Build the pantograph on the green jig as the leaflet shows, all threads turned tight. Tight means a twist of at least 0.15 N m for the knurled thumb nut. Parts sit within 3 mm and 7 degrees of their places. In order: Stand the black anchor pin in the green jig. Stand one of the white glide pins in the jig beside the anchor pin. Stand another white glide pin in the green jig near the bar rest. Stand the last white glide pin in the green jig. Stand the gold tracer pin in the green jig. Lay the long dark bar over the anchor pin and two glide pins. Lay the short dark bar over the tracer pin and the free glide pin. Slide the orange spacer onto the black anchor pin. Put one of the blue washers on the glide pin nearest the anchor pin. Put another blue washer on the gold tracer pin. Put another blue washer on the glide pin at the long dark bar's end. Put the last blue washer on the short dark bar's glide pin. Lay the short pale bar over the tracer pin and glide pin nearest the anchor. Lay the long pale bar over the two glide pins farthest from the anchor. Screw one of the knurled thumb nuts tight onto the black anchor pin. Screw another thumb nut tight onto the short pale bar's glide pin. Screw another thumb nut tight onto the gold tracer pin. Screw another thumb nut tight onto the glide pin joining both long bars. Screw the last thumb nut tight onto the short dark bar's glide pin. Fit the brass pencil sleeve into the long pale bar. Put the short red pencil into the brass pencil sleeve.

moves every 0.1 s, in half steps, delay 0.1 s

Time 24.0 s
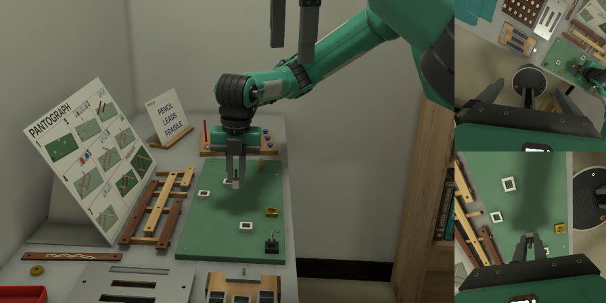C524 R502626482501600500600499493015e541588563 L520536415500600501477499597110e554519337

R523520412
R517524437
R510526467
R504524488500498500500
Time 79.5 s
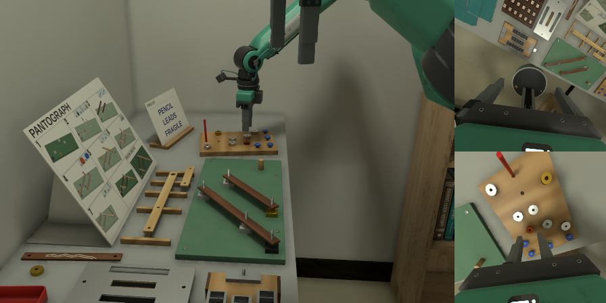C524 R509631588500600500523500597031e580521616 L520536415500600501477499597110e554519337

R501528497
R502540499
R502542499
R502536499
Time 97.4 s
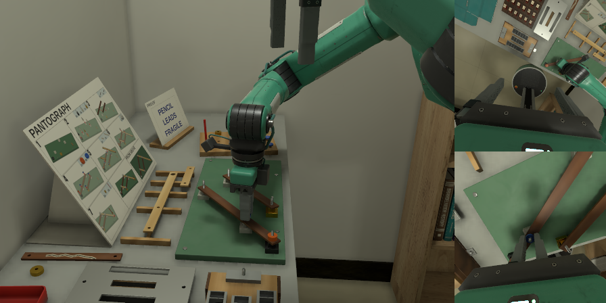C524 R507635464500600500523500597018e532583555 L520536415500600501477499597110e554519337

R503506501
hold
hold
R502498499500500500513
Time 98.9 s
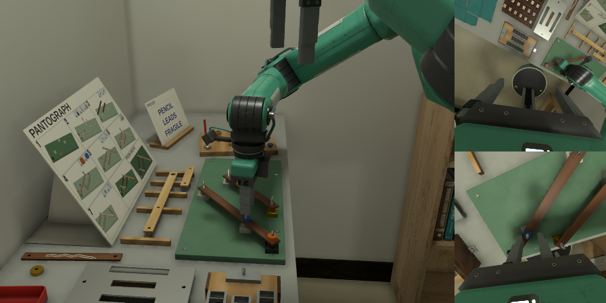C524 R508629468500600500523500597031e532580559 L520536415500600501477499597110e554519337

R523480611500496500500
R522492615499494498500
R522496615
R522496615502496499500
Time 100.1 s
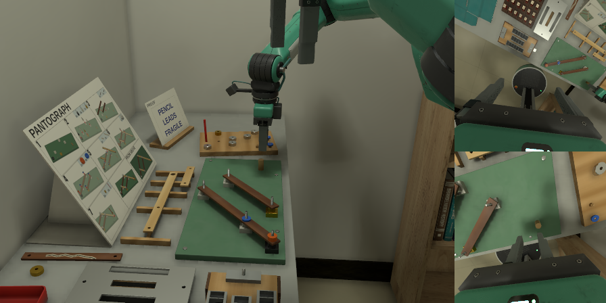C524 R520624542500600500512500599031e573532613 L520536415500600501477499597110e554519337

R522496615502496499500
R523498612502494499500
R523500612500494500500
R521506600500496500500
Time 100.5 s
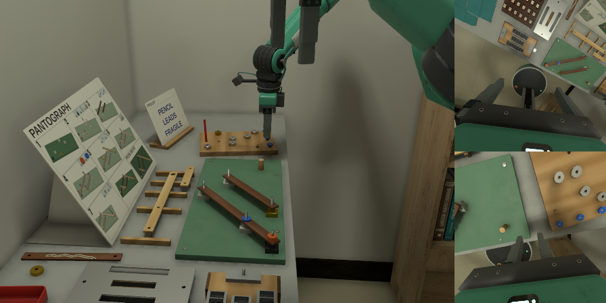C524 R524624563500600500509500600031e581518616 L520536415500600501477499597110e554519337

R516512585501496502500
R512520553
R506524523
R504518505502500499500
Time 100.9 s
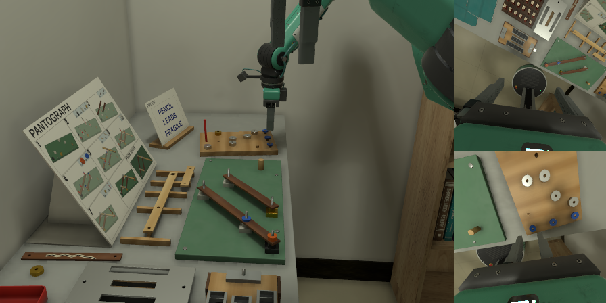C524 R527627580500600499506501600031e586508616 L520536415500600501477499597110e554519337

R503508501
hold
R503500497
hold
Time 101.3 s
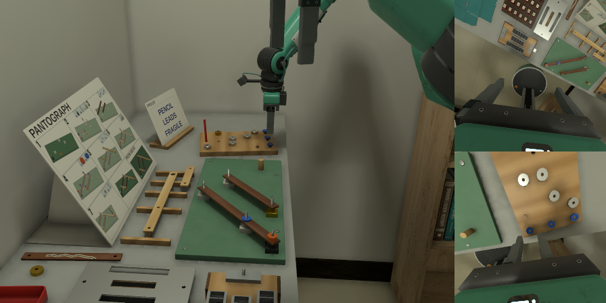C524 R527630581500600500506500600031e585510616 L520536415500600501477499597110e554519337

hold
hold
R504504499
R506520498
R506534498
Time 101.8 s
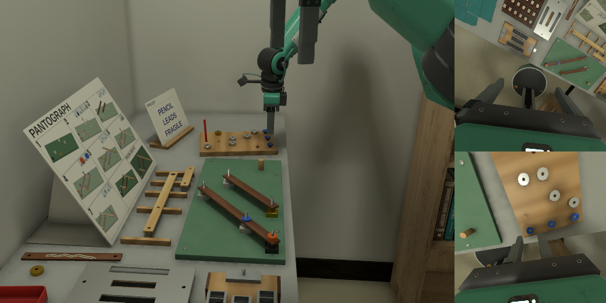C524 R527631581500600500506500600031e585510616 L520536415500600501477499597110e554519337

R504540499
R502536499
R502528499
R502518499
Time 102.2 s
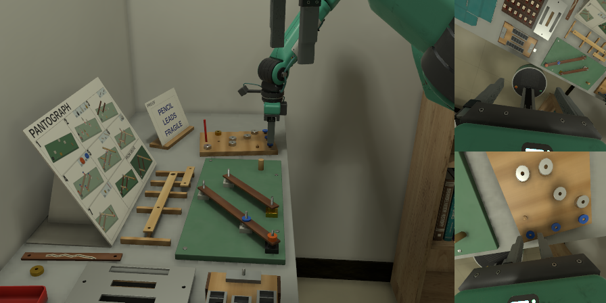C524 R527640581500600500506500600031e582517616 L520536415500600501477499597110e554519337

R503508497
hold
R502498499
hold
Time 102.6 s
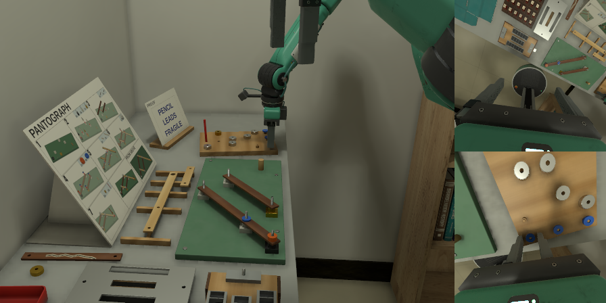C524 R528642581500600500506500600031e581518616 L520536415500600501477499597110e554519337

hold
hold
R501498497500500500469
hold
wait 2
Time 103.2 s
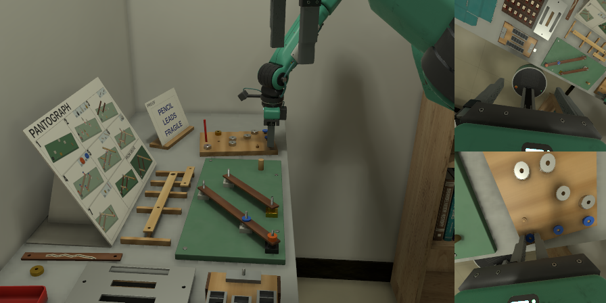C524 R527642581500600500506500600018e581518616 L520536415500600501477499597110e554519337

R502488499
R502466499
R501444485
R500430458
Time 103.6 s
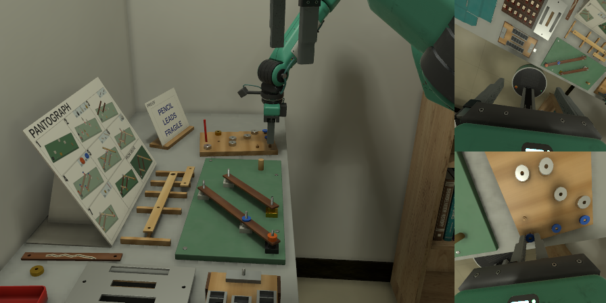C524 R527638581500600500506500600018e582516616 L520536416500600500477499597110e554519337

R499436429
R495454405
R494476390
R494488384
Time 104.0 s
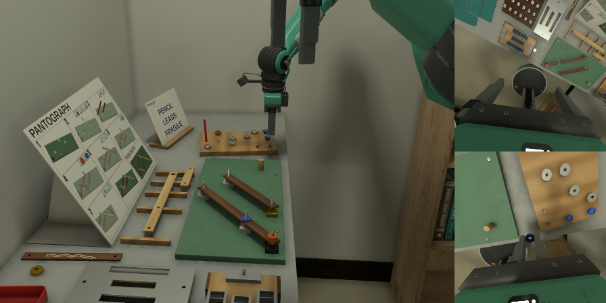C524 R527626565500600501506499600018e583514616 L520536415500600501477499597110e554519337

R494492384
R496494383498500501500
R496494383
R494494384
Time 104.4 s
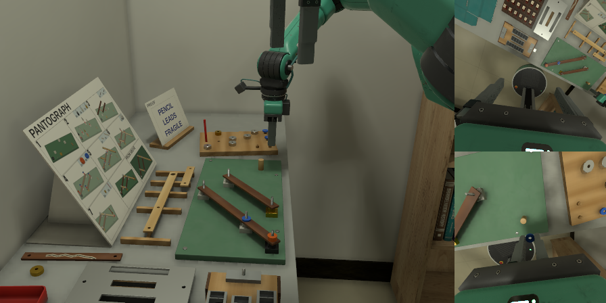C524 R526625541500600500506500600018e574531614 L520536415500600500477499597110e554519337

R494494384
R496496383
R496494383
R496494383
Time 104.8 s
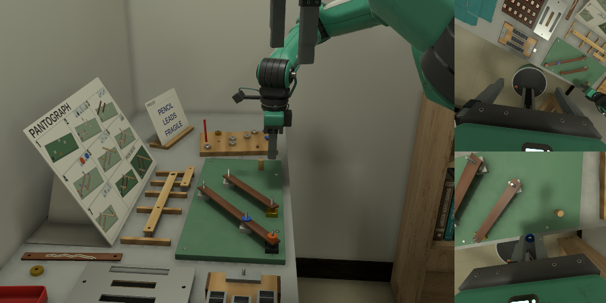C524 R524624517500600500506500600018e562553605 L520536415500600500477499597110e554519337

R494494384
R495496386
R496500389
R498508406
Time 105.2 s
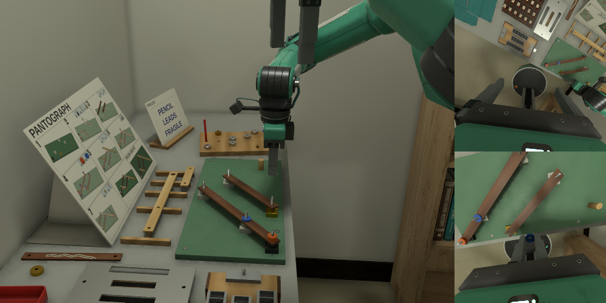C524 R523623491500600500506500600018e544574581 L520536415500600500477499597110e554519337

R499516429
R500522462
R502522487
R503514497
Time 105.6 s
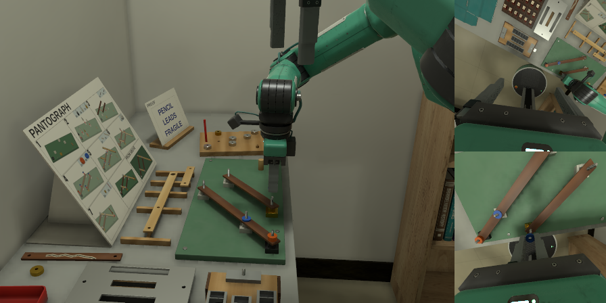C524 R522627481500600500505500600018e541580572 L520536415500600501477499597110e554519337

hold
R500500500
hold
hold
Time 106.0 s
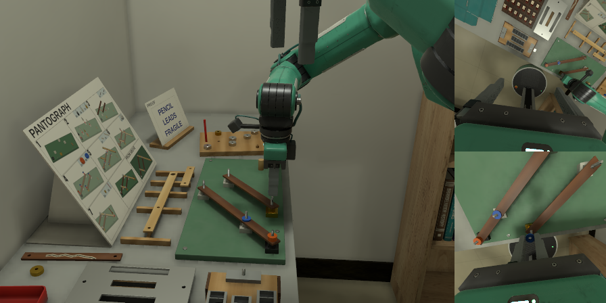C524 R522628481500600500505500600018e541580572 L520536415500600501477499597110e554519337

R503498501
hold
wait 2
R502500499
R504504501
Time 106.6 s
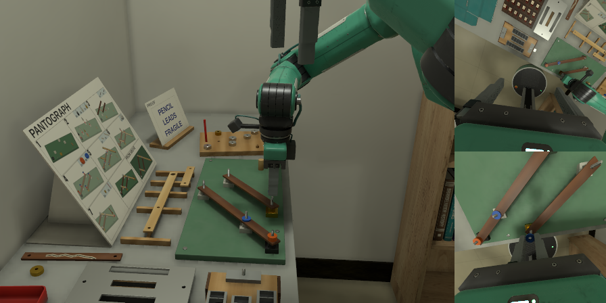C524 R522628481500600500505500600018e541580572 L520536415500600501477499597110e554519337

R505508503
R503510503500502500500
R503510501
R503510501
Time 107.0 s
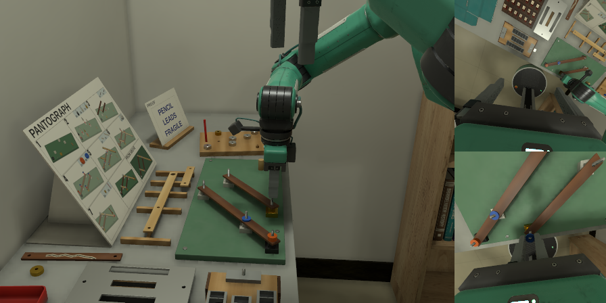C524 R523630481500600500506500600018e542581573 L520536415500600501477499597110e554519337

R502510499
R502510499
R504510499
R502510499
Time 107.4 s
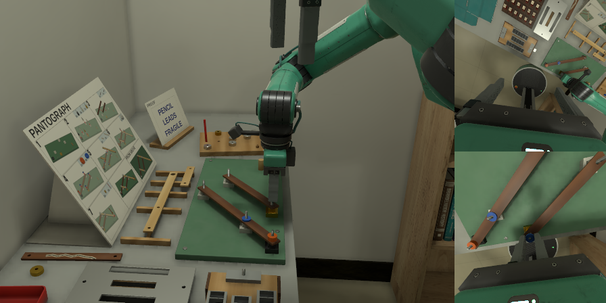C524 R523632481500600500506500600018e542581573 L520536415500600501477499597110e554519337

R502508499
R502508499
R502510499
R502510499
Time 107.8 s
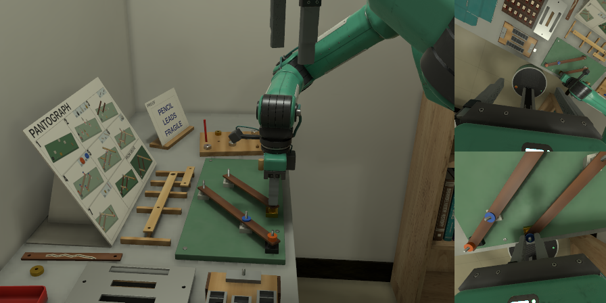C524 R523635481500600500506500600018e543582573 L520536415500600501477499597110e554519337

R503508501
hold
hold
hold
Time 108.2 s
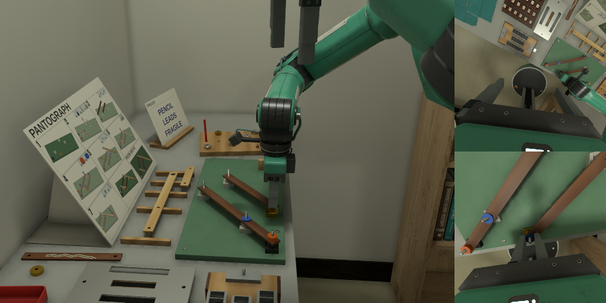C524 R523636481500600500506500600018e543582573 L520536415500600501477499597110e554519337

R502498499500500500512
hold
hold
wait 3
R502492499
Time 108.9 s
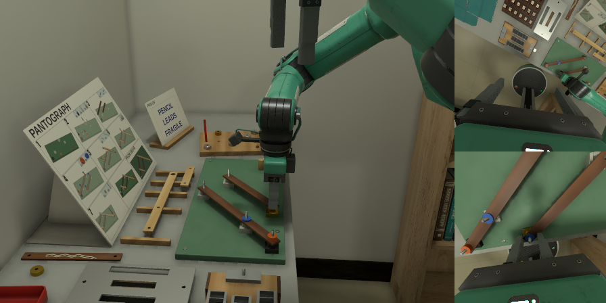C524 R523636481500600500506500600030e543582573 L520536415500600501477499597110e554519337

R501472504
R501454516
R502446550500504500500
R506450580500508500500
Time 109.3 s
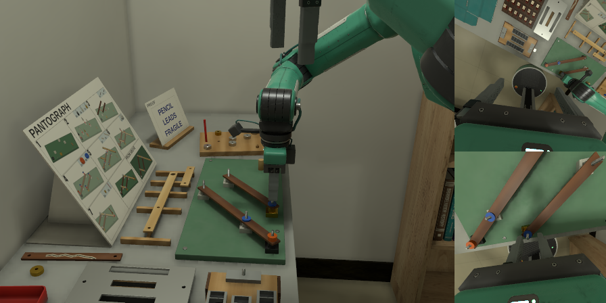C524 R523630484500600500506500600030e543580574 L520536415500600501477499597110e554519337

R507466603500510500500
R506484610500508500500
R504494613500508500500
R506496612500510500500
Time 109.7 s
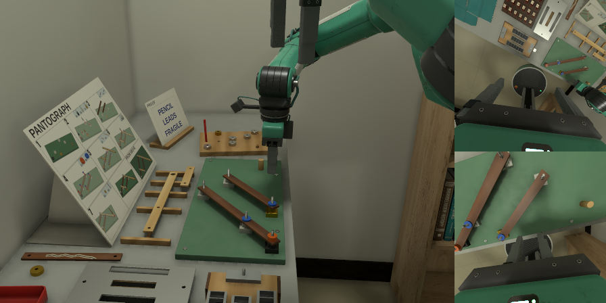C524 R523624505500600500513500599030e551567592 L520536415500600501477499597110e554519337

R507496614502510499500
R507496614502510499500
R505498614500510500500
R505498614500510500500
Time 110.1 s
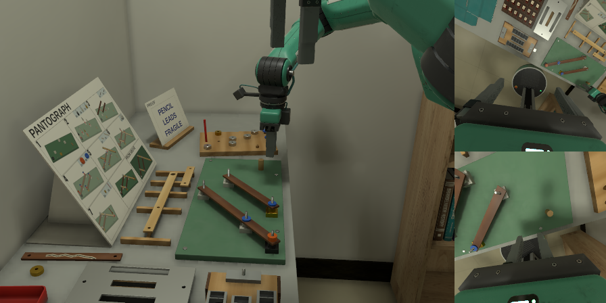C524 R524624529500600500520500598030e565548608 L520536415500600501477499597110e554519337

R507496614500510500500
R508496611500510500500
R507496614503510501500
R507496614503510501500
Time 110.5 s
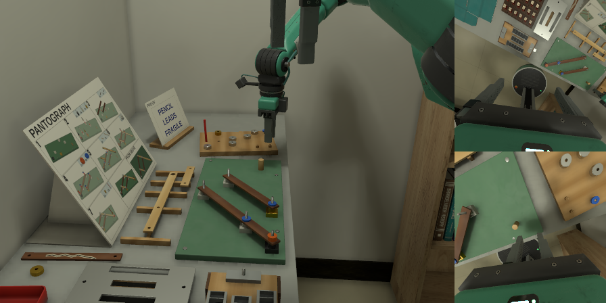C524 R525624553500600499527501596030e577526615 L520536415500600501477499597110e554519337

R507496614500510500500
R506498612500510500500
R505498614502510499500
R507502607502508499500
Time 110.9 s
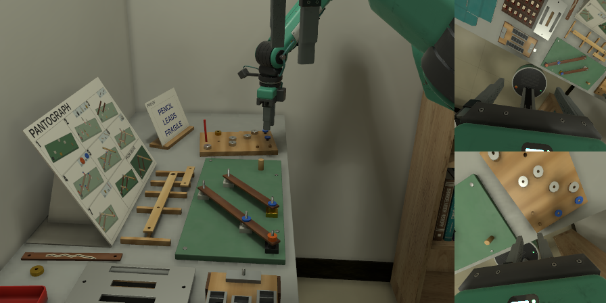C524 R525625577500600500535500594030e584509616 L520536415500600501477499597110e554519337

R507508595500508500500
R506514574501506502500
R504522543
R503524516502502499500
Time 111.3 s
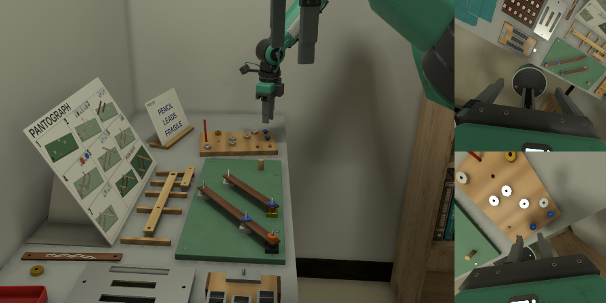C524 R526628596500600500539500592030e586503615 L520536415500600501477499597110e554519337

R503516501
hold
R502498499
R502498499
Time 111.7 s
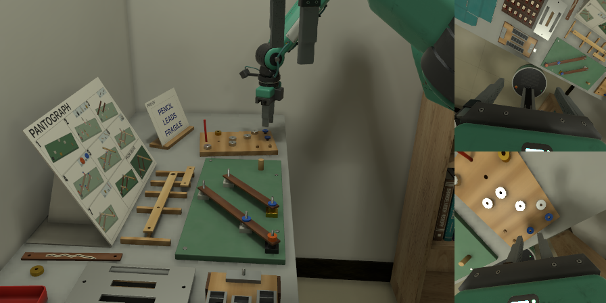C524 R526631596501600500540500592030e585505615 L520536415500600501477499597110e554519337

hold
hold
hold
R504510499
R506526498
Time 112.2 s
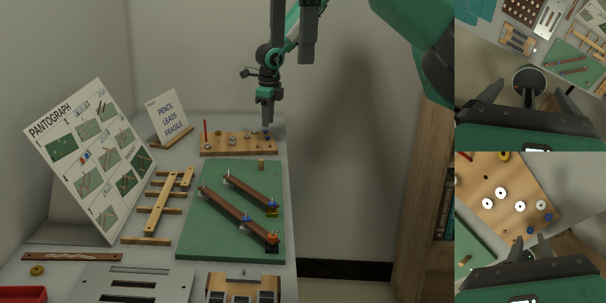C524 R526631596500600500540500592030e585505615 L520536415500600501477499597110e554519337

R506538498
R504540499
R502534499
R502526499
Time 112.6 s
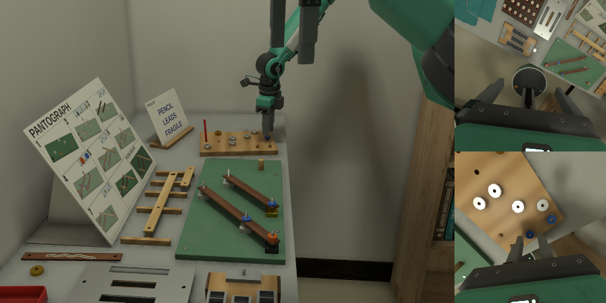C524 R526639596501600500540500592030e583511616 L520536415500600501477499597110e554519337

R504514499
R503506497
hold
hold
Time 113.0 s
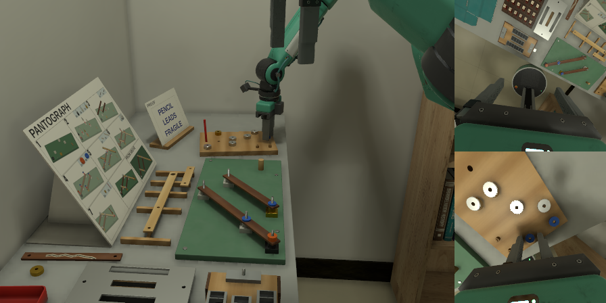C524 R526642596501600500540500592030e582514616 L520536415500600501477499597110e554519337

R502498499
hold
hold
R502498499500500500469
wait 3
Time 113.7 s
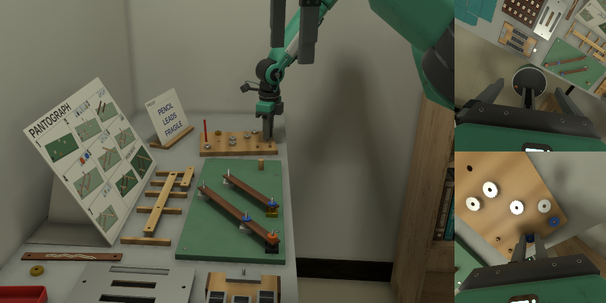C524 R526642596501600500540500592018e582514616 L520536415500600501477499597110e554519337

R502496499
R502482499
R501462497
R494440483
R485430461
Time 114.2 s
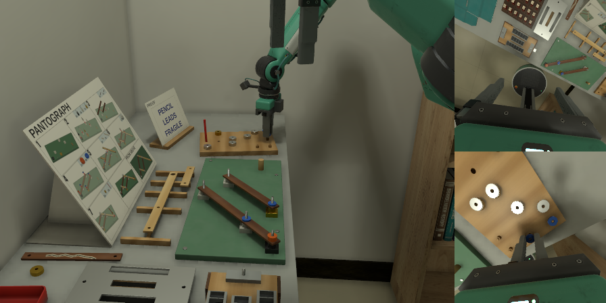C524 R526639596500600500540500592018e583511616 L520536416500600500477499597110e554519337

R471440434
R462460414
R456480403498500501500
R454488402
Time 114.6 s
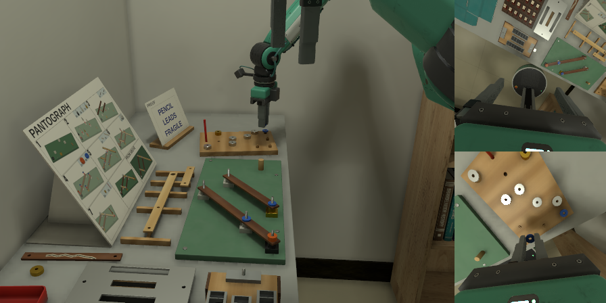C524 R521627584501600500540499592018e583510616 L521536415500600501477499597110e554519337

R454492402
R455494399
R455494397
R453494400
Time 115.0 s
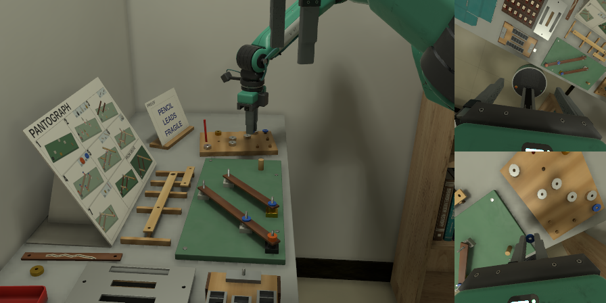C524 R511625564500600500540500592018e576526615 L520536415500600500477499597110e554519337

R453494400
R454496402
R455494399
R455494399
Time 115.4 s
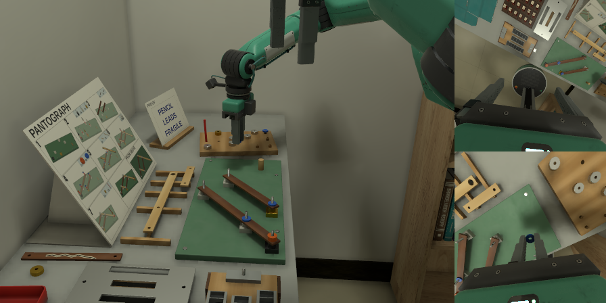C524 R501624543500600500539500592018e565547608 L520536415500600500477499597110e554519337

R456494401
R454494402
R456496401
R456498403
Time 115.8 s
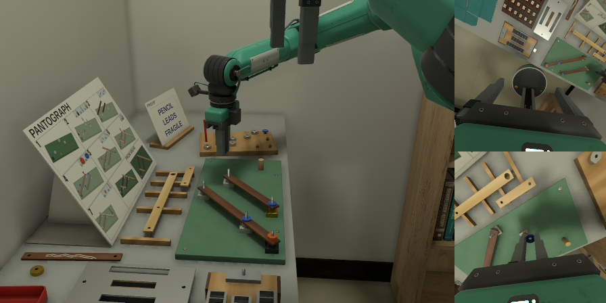C524 R491623522500600500539500592018e551563594 L520536415500600500477499597110e554519337

R460502412
R467508427
R479518450
R492524475
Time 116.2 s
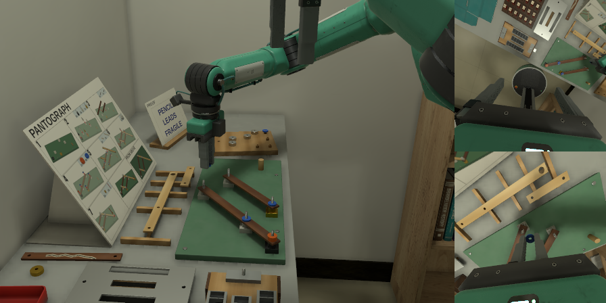C524 R482624504500600500539500592018e539571579 L520536415500600501477499597110e554519337

R500520494
R502510499
hold
hold
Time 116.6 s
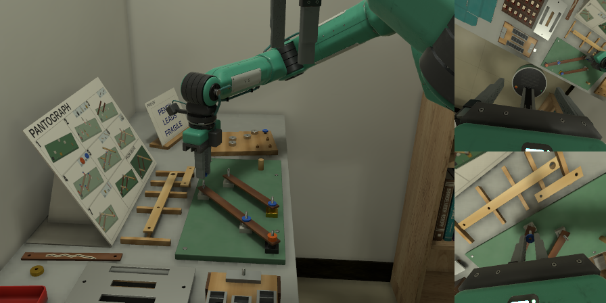C524 R481628501500600500539500592018e538573576 L520536415500600501477499597110e554519337

hold
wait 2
R503500501
R503504501
R503508501
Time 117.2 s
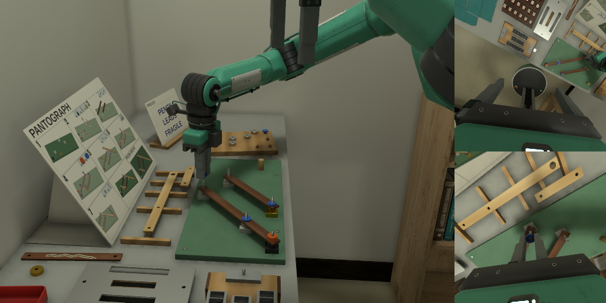C524 R481629501500600500539500592018e538573576 L520536415500600501477499597110e554519337

R504508499
R504508499
R502508499
R502510499
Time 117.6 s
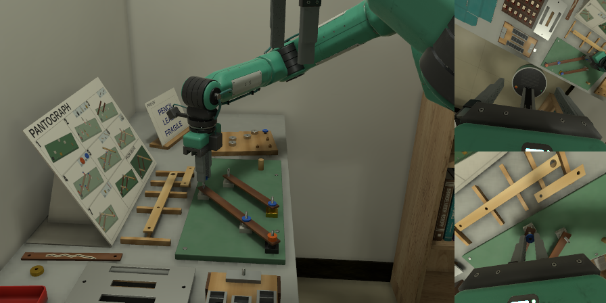C524 R481631501500600500539500592018e539574575 L520536415500600501477499597110e554519337

R502510499
R502508499
R502508499
R502508499
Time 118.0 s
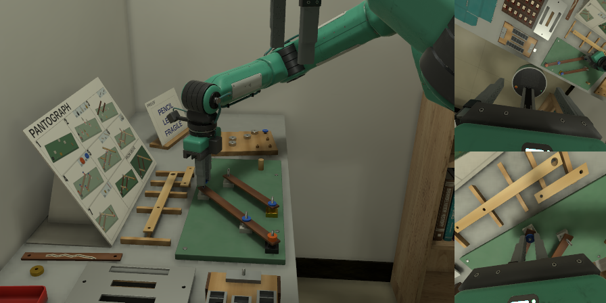C524 R481633501500600500539500592018e539574575 L520536415500600501477499597110e554519337

R502510499
R502510499
R504510499
R504508499
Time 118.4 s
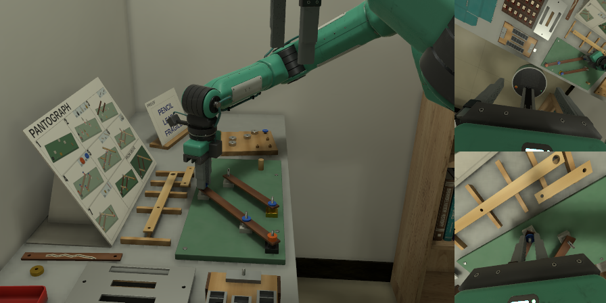C524 R481635501500600500539500592018e539575575 L520536415500600501477499597110e554519337

hold
hold
R502498499500500500513
hold
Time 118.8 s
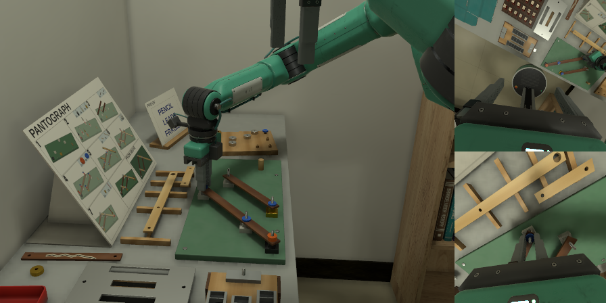C524 R481636501500600500539500592017e539576575 L520536415500600501477499597110e554519337

hold
hold
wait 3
R503486501
R503466503
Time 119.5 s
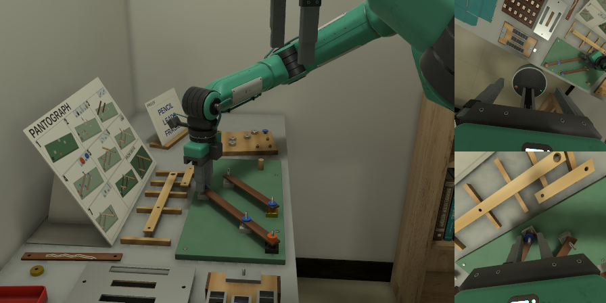C524 R481636501500600500539500592031e539576575 L520536415500600501477499597110e554519337

R510450522
R521444550
R533454578
R540470592
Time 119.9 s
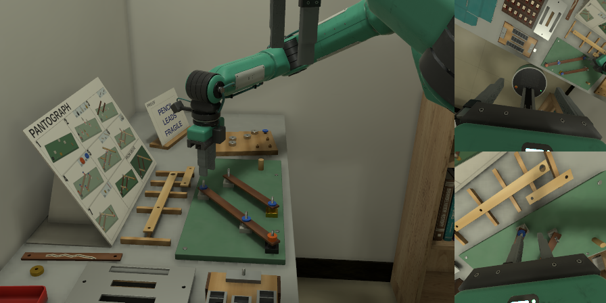C524 R484627508500600500539500592031e541571580 L520536415500600501477499597110e554519337

R544486599
R544492599
R542496600
R542498598
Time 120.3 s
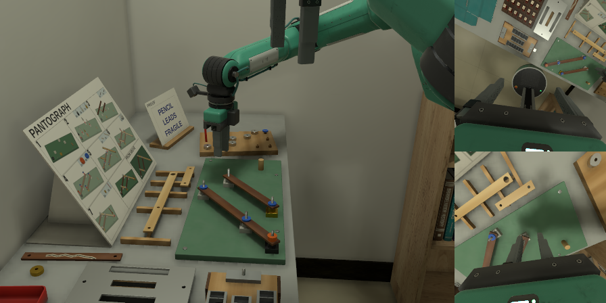C524 R492624529500600500539500592031e553560597 L520536415500600501477499597110e554519337

R542496598
R544496599
R544496599
R542496600
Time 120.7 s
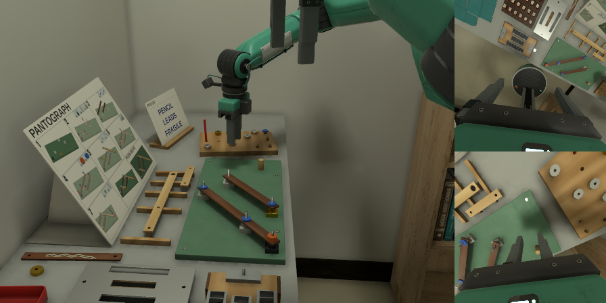C524 R502625552500600500539500592031e569540611 L520536415500600501477499597110e554519337

R542496600
R542496600
R544496599
R544496597
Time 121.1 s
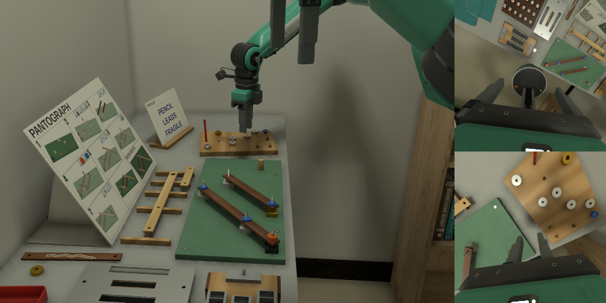C524 R509624571500600499540501592031e577525615 L520536415500600501477499597110e554519337

R542496598
R542496598
R542498600
R544500597502500499500
